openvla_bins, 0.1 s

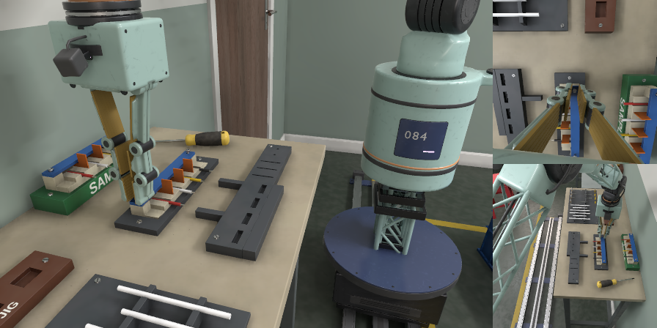R -171 34 545, 2 89 45, -90 -18 39, 14. Base. Camera 336, -2 -89 -46

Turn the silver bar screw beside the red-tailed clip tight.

128 125 127 128 128 128 20 128 128 128
